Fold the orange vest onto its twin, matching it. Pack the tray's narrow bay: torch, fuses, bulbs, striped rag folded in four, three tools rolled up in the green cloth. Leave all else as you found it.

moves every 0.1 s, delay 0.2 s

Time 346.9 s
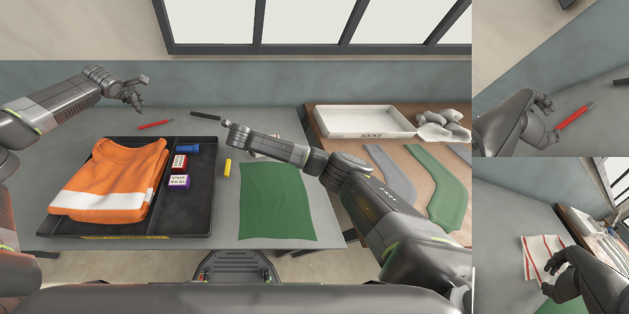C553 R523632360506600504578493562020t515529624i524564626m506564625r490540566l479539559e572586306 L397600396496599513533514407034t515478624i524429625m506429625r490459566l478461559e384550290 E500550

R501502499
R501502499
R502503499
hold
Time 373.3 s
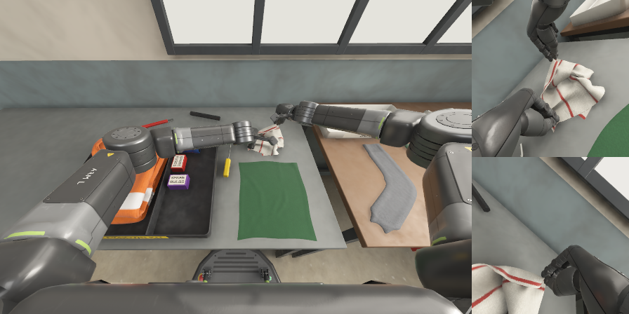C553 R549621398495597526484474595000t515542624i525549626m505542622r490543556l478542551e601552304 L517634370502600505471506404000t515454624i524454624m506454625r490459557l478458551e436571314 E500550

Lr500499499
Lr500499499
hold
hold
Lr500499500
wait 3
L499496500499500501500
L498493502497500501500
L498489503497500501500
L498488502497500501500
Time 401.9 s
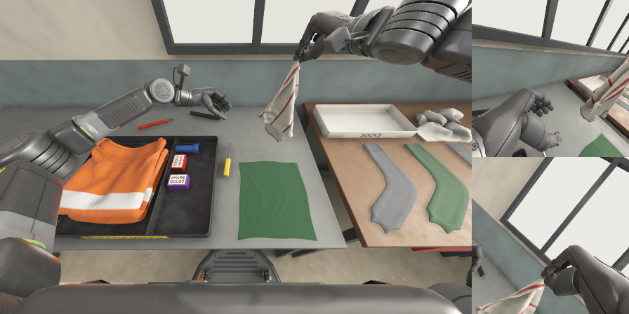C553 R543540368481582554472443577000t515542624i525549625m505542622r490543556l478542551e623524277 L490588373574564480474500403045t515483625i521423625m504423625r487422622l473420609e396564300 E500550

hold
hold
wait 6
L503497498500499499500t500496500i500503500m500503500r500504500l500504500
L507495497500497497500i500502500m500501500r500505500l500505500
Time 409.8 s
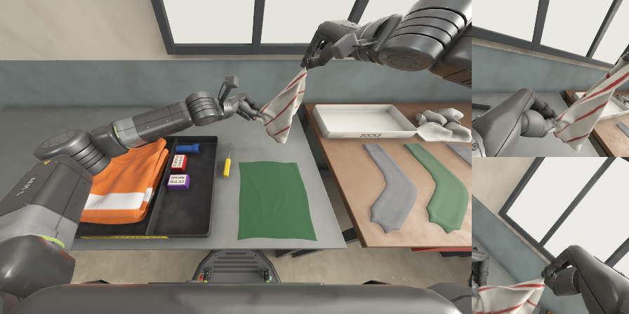C553 R549544366484585551474447581000t515542624i525549625m505542622r490543556l478542551e625526274 L519585367580560502498507400000t515458624i522450626m503453625r487453622l473451609e409567307 E500550

R510510495497503499500 L492490496505501510500
R510511495497503499500 L492490495506501511500
R509512496497503499500 L493489495506500511500e499481502
R509512496497503499500 L494488494505500510500
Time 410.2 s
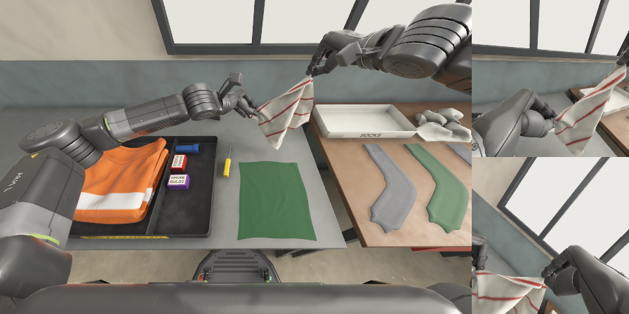C553 R554549365487587547477451584000t515542624i525549625m505542622r490543556l478542551e627528272 L516582366571571506495513401000t515458624i522450626m504453625r487453622l473451609e408561308 E500550

R508513496496503499500 L495487494505500510500
R508514496496503499500 L495488495505500510500
R506514496496502499500 L497487495506500510500
R505514496497502499500 L499487495506499510500
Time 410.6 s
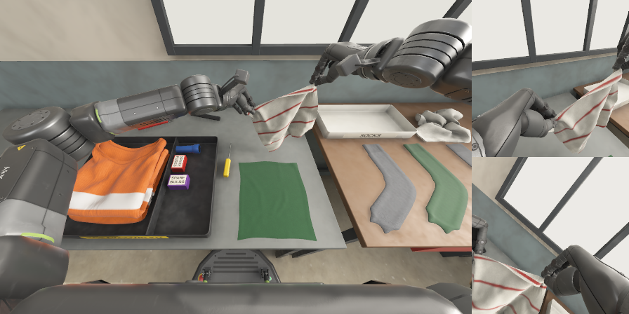C553 R558555364490590543480456587000t515542624i525549626m505542622r490543556l478542551e628531270 L513578364558580512492520402000t515458624i522450626m504453625r487453622l473451609e408553309 E500550

R504514496497503499500 L500487494506499510500
R504514495497503499500 L501487494506499510500
R504514495497503499500 L500486494506499510500
R503514496497503499500e500501500 L500487494506499510500
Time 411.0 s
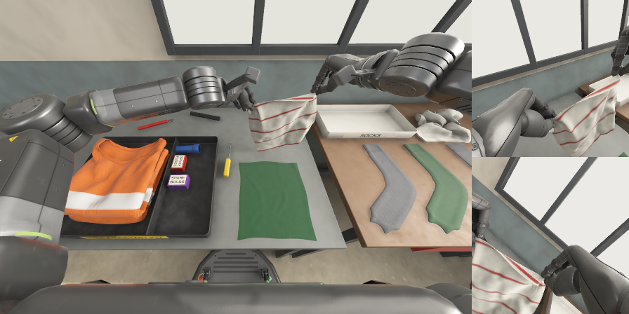C553 R561562362492592539483460590000t515542624i526550626m505542622r490543556l478542551e629532270 L512574362546586519490527404000t515458624i522450626m504453625r487453622l473451609e411547311 E500550

R502513497497502500500e500500500 L500488495505499509500
R501511497497502500500 L500489496504499507500
R500508497 L500491496503499505500
R500506497498501499500 L499494497503499504500t507456471
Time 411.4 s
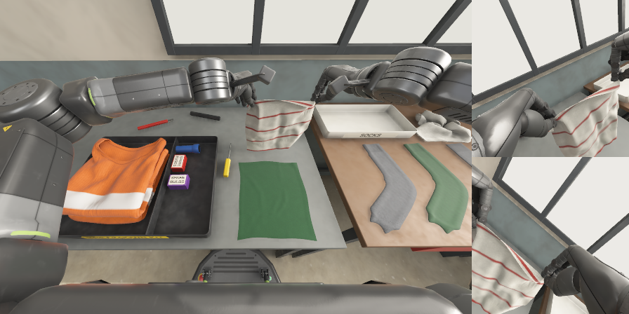C553 R562567361494593536485463592000t515542624i526550626m505542622r490543556l478542551e629533270 L512570361536590526488532406000t515457624i522450626m504453625r487453622l473451609e414542312 E500550

R499503498
hold
hold
hold
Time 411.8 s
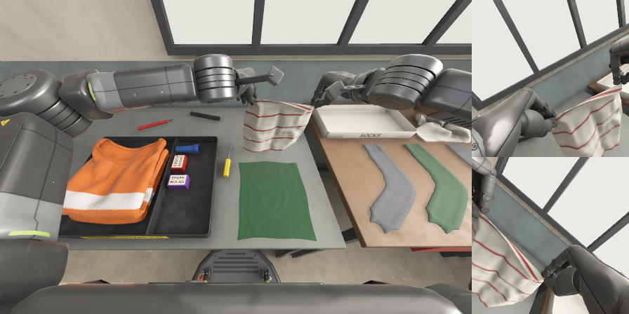C553 R563570361495594534487466593000t515542624i526550626m505542622r490543556l478542551e629533270 L512568361530591529487534407000t515457624i522450626m504453625r487453622l473451609e415540312 E500550

hold
hold
hold
hold
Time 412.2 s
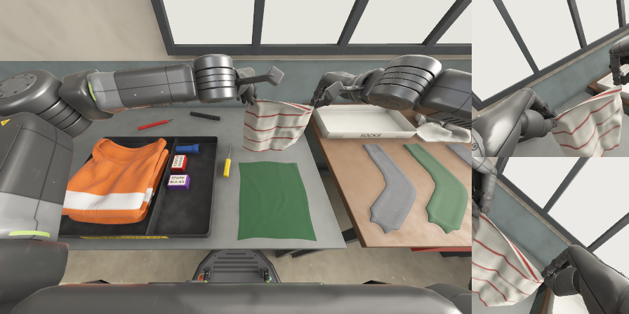C553 R563570361495594534487466593000t515542624i526550626m505542622r490543556l478542551e629533270 L512568361530591529487534407000t515457624i522450626m504453625r487453622l473451609e416540312 E500550

hold
hold
hold
hold
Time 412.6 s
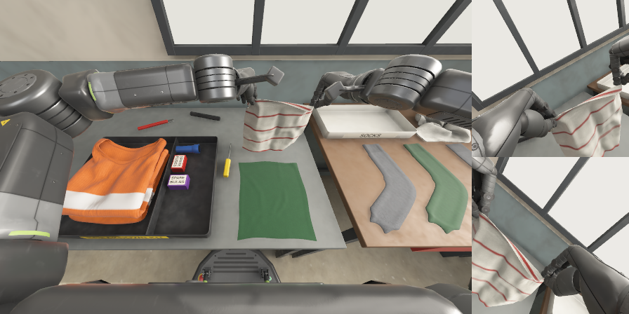C553 R563570361495594534487466593000t515542624i526550626m505542622r490543556l478542551e629533270 L512568361530591529487534407000t515457624i522450626m504453625r487453622l473451609e416540312 E500550

hold
hold
hold
hold
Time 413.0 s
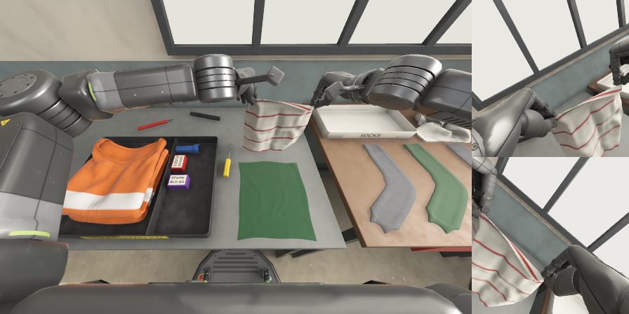C553 R563570361495594534487466593000t515542624i526550626m505542622r490543556l478542551e629533270 L512568361530591529487534407000t515457624i522450626m504453625r487453622l473451609e416540312 E500550

R499500498 L499501497
R499503496 L500503495e500498500
R499506494 L500507493
R499509493501501500500 L500510493
R499512494 L500515493
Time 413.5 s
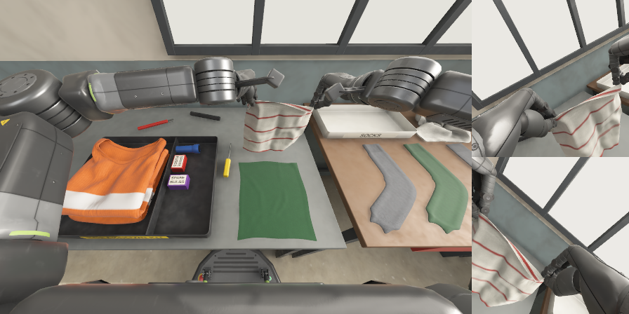C553 R563571360495594534487466593000t515542624i526550626m505542622r490543556l478542551e629534270 L512569360530591529487535407000t515457624i522450626m504453625r487453622l473451609e416540312 E500550

R499516496 L500517496
R499516502 L500517502
R499515509 L499516509
R499513514 L499514514
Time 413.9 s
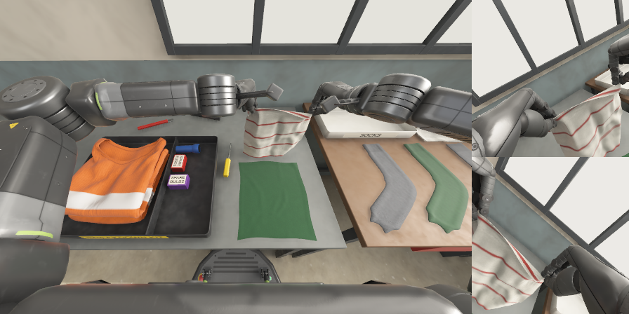C553 R563577359495594534487465593000t515542624i526550626m505542622r490543556l478542551e630537269 L513575358530591529487535407000t515457624i522450626m504453625r487453622l473451609e416543313 E500550

R499511516e495500511 L499512516
R499510516e494499512 L499510516500500500500
R499510516e494500512 L499510516
R499512516e493502513 L499511516500500500500
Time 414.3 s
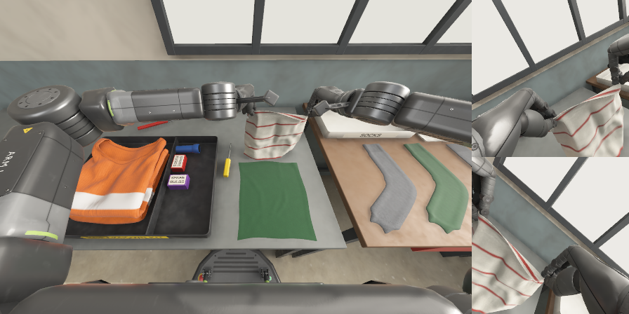C553 R563583365495594534487465593000t515542624i526550626m505542622r490543556l478542551e628537274 L513581365530591529487534407000t515457624i522450626m504453625r487453622l473451609e417547313 E500550

R499512516499500500500e493502513 L499512516499500500500
R499511516e493501513 L498512516
R499510516499500500500 L499511516499500500500
R499511516499500499500 L499512516499500500500
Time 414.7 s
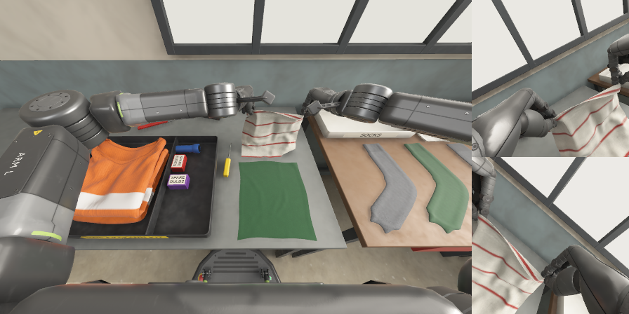C553 R563588372495594533487466593000t515542624i526550626m505542622r490543556l478542551e625537279 L513586371530591528487533407000t515457624i522450626m504453625r487453622l473451609e418549313 E500550

R499511516498500499500 L499511516498500500500e507502502
R499511516 L499511517
R499511517499500500500 L499510517499500500500
R500511516499500500500 L499512516499500501500
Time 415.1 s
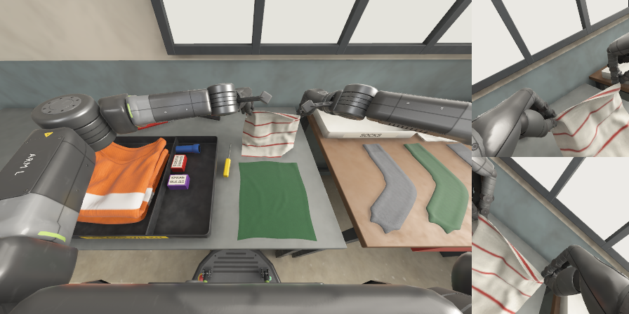C553 R563592378496595531487469594000t515542624i526550626m505542622r490543556l478542551e622538283 L513591377530592526487531406000t515457624i522450626m504453625r487453622l473451609e420551314 E500550

R499510516499500500500 L499511516499500500500
R499510516499500500500 L499511516499500500500
R499511516499500500500 L499511516499500500500
R499511517 L499511516
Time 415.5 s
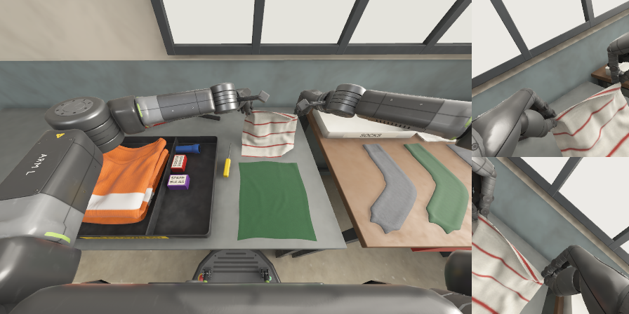C553 R563598385496596529487471595000t515542624i526550626m505542622r490543556l478542551e617540289 L513596385530592524486529405000t515457624i522450626m504453625r487453622l473451609e424554315 E500550

R499511516499500499500 L499511516499500500500
R499511516 L499511516
R500510517e486502514 L499511516499500500500e513502502
R499511516499500500500 L499511516
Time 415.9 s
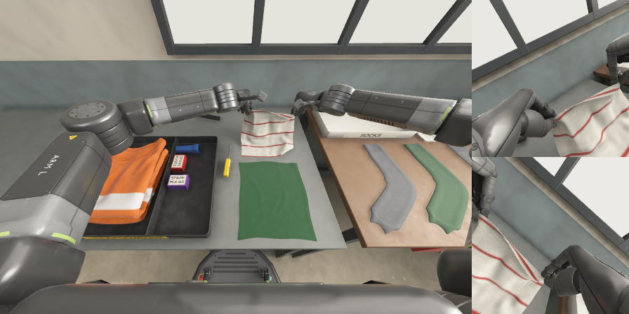C553 R563602391496596528487472595000t515542624i526550626m505542622r490543556l478542551e614541293 L513601391529593522486527405000t515457624i522450626m504453625r487453622l473451609e427556315 E500550

R499510516 L499510516
R499509514 L499510514
R500507512 L499508511500500500500
R499505508 L499505508
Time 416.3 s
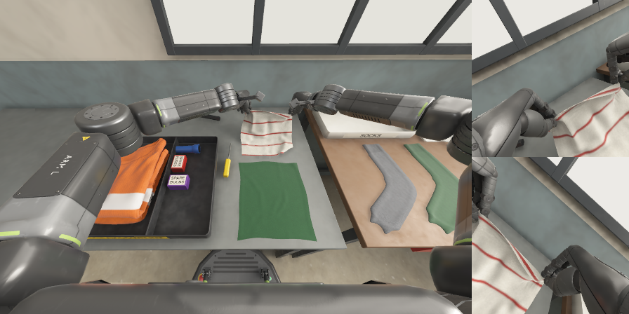C553 R563608399496596526487473595000t515542624i526550626m505542622r490543556l478542551e608543299 L513606399529593521486526405000t515457624i522449626m504453625r487453622l473451609e433558316 E500550

R499503505 L499503506
R499501502 L499501503500499500500
R499499500
L499498499500500500500
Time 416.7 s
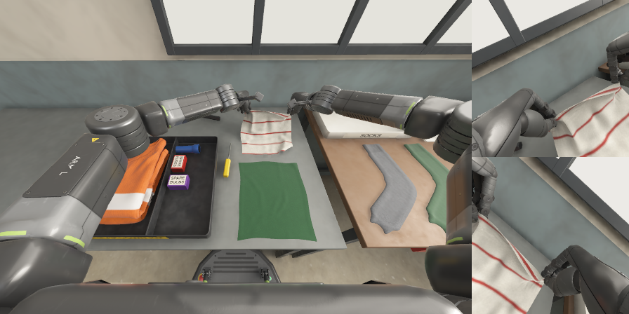C553 R563610402496596527486473595000t515542624i526550626m505542622r490543556l478542551e605544301 L513608402529593521486526404000t515457624i522449626m504453625r487453622l473451609e436559316 E500550

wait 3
R499497500 L499497499
R499495500 L499495499501500500500
R498492500501500500500 L498492500502500500500
R498490501502500500500 L498490501502500500500
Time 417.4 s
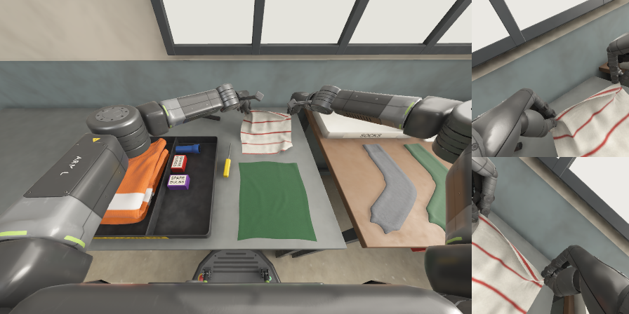C553 R563610402496596527487473595000t515542624i526550626m505542622r490543556l478542551e605544301 L513608402529593521486526404000t515457624i522449626m504453625r487453622l473451609e436559316 E500550

R498486502503500500500 L498486502503500499500
R498485502503500500500 L498485502503500499500
R498484502503500501500 L497484502504500499500
R498485502503500501500 L497484502504500500500
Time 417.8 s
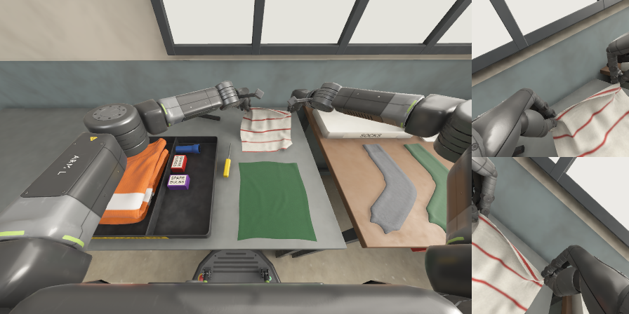C553 R562606403496596529487471595000t515542624i526550626m505542622r490543556l478542551e605543301 L513605403529593524486529405000t515457624i522449626m504453625r487453622l473451609e435558316 E500550

R498484502504500500500 L497484503504500500500e499492501
R498484502504500500500e499494501 L498484503503500499500
R498486502e498493501 L498486502503500499500
R498488502502500500500 L498488501
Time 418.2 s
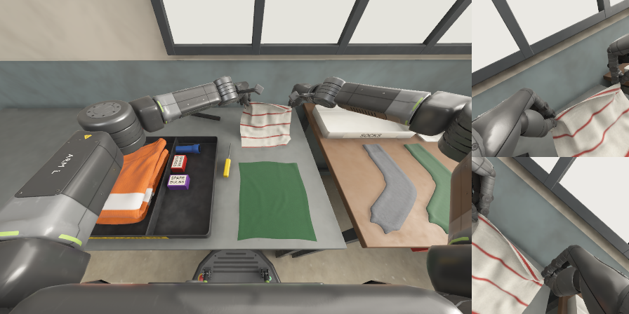C553 R562600405495594534487466593000t515542624i526550626m505542622r490543556l478542551e606542300 L512598404530591529487534407000t515457624i522450626m504453625r487453622l473451609e434555316 E500550

R499491501502500500500 L498490501502500500500
R499493500 L499493500502500500500
hold
L499497499
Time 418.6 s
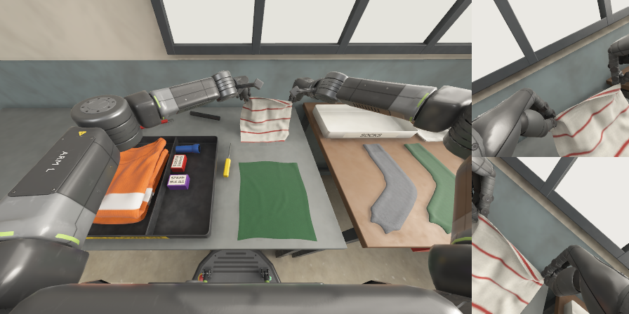C553 R562596406495593536487464592000t515542624i526550626m505542622r490543556l478542551e606540300 L512594405531590531487536408000t515457624i522450626m504453625r487453622l473451609e433553316 E500550

hold
hold
hold
hold
R499494499501500500500 L499495498
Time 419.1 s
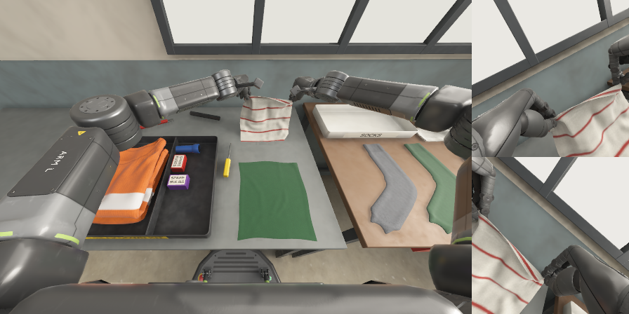C553 R562595406495593536487463592000t515542624i526550626m505542622r490543556l478542551e606540299 L512593406531590532487537408000t515457624i522450626m504453625r487453622l473451609e433553316 E500550

R500490499 L499490498
R500483498 L500483498501500500500
R500479497501500500500 L500479498502500500500
R500474496502500500500 L499474497502500499500
R500470496502500500500 L499470496502500499500e497484500
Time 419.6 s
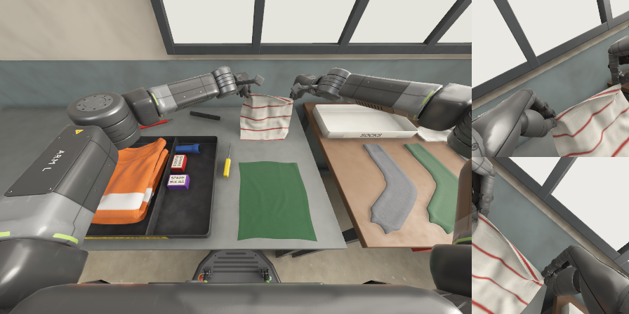C553 R562592406495593537487463592000t515542624i526550626m505542622r490543556l478542551e607539299 L512590405531590532487538408000t515457624i522450626m504453625r487453622l473451609e433552316 E500550

R499467494502500500500 L499467494
R499469491502500500500e504485493 L500469491501500500500
R500474484 L500473484
R500480477 L499479477
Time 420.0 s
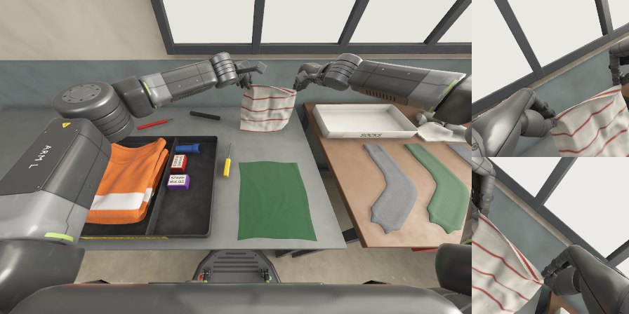C553 R562580404494592540487460591000t515542624i526550626m505542622r490543556l478542551e610533295 L512577404531588535488540409000t515457624i522450626m504453625r487453622l473451609e431544316 E500550

R499486471499500500500 L499487471
R498490469 L499491469499500500500
R498494467 L499494468
R499495467499500500500e514497482 L499495467e486494496
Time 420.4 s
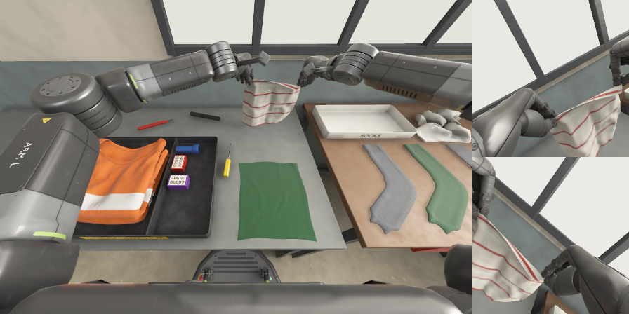C553 R562573397494591540487459590000t515542624i526550626m505542622r490543556l478542551e614531291 L512571397531588535488540409000t515457624i522450626m504453625r487453622l473451609e427542315 E500550

R499495467498500500500 L499496467499500500500
R499496467 L499497467498500501500
R499498467498500500500 L498497467
R499498468498500499500 L499498467498500500500
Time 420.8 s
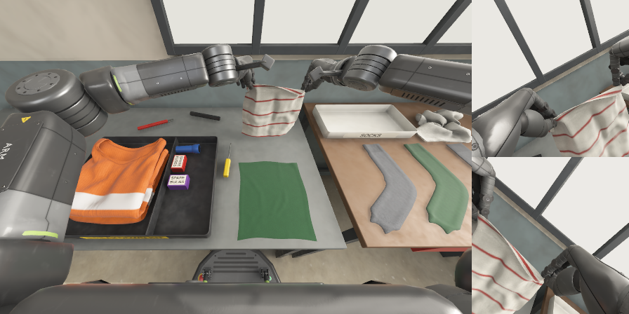C553 R562571382495592539488461591000t515542624i526550626m505542622r490543556l478542551e621530281 L512569382531589534488539409000t515457624i522450626m504453625r487453622l473451609e420540313 E500550

R498499468 L499499468498500500500
R498500468498499500500 L499500468498501500500e493494497
R498501467497499500500 L499501467498501500500
R499501467497500500500e509501482 L499502467497500501500
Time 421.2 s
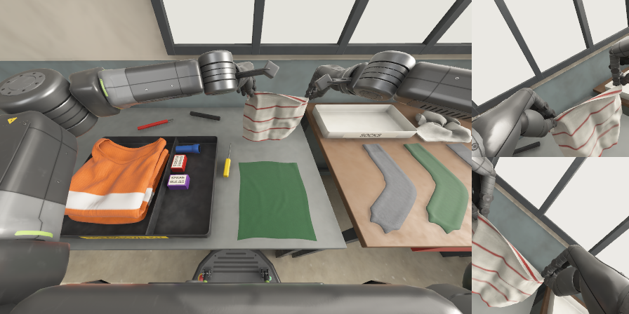C553 R562571372495593537487462592000t515542624i526550626m505542622r490543556l478542551e625531276 L512569371531590532488537408000t515457624i522450626m504453625r487453622l473451609e417539313 E500550

R499502468497500499500e508500483 L499502467497500501500
R499503469 L499502469497500501500
R499503472498500499500 L499503472
R499503477498500500500 L499504477498500500500
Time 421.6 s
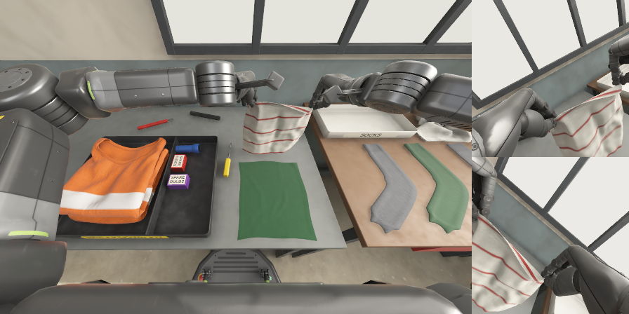C553 R562572359495594534487465593000t515542624i526550626m505542622r490543556l478542551e629532269 L512570358530591529487534407000t515457624i522450626m504453625r487453622l473451609e415537312 E500550

R499502482498500500500 L499503482
R498502487 L499502487
L499500493499500500500
R498500497499500500500 L499499497
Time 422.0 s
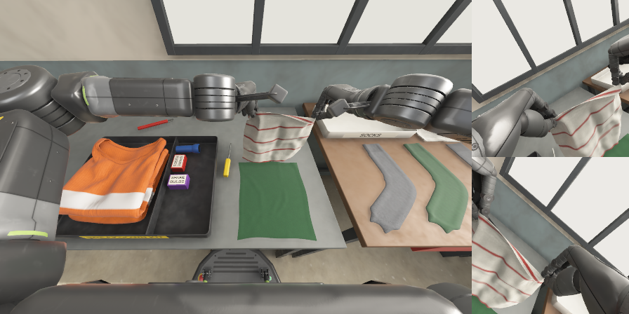C553 R562574349495595532487468594000t515542624i526550626m505542622r490543556l478542551e632535264 L512571349530591527487532406000t515457624i522449626m504453625r487453622l473451609e415538312 E500550

R499499499 L499499499
hold
hold
hold
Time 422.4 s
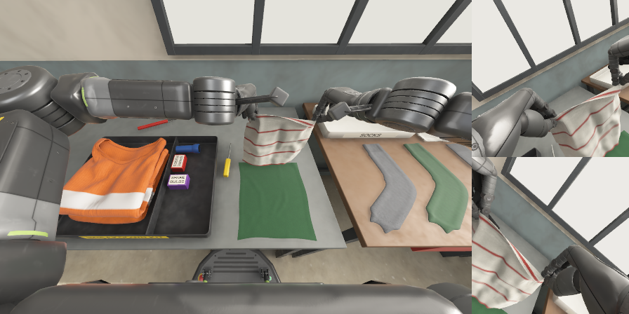C553 R562574348495595531487469594000t515542624i526550626m505542622r490543556l478542551e632535263 L512572348530592526487531406000t515457624i522449626m504453625r487453622l473451609e415538312 E500550

hold
hold
hold
hold
